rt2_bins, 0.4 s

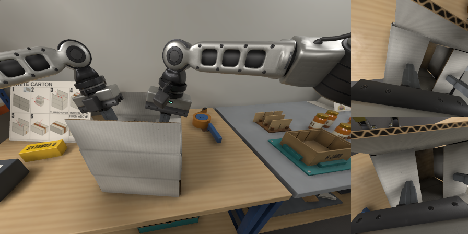R 441 38 201, 1 24 -97, 0 97 24, 0. L 467 188 199, 0 -24 -97, 0 -97 24, 0. Base. Camera 129 -1 427, 87 -1 -50, -1 -100 0

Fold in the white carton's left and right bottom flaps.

0 125 119 109 100 129 128 255 132 137 109 157 128 128 255 128 128 128
